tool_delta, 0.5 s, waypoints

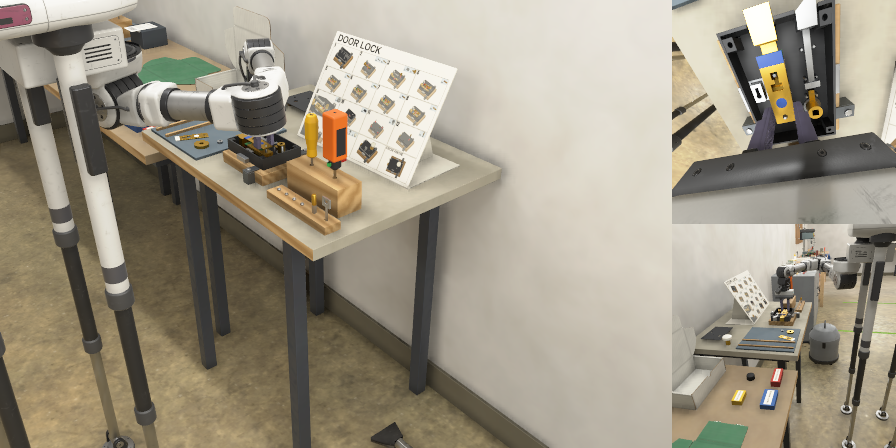R -183 738 1639, 0 100 -1, 78 1 62, 27. Base. Camera 1691, 0 51 86, 100 0 0

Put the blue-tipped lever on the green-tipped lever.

R500500513500500500473 B500500500
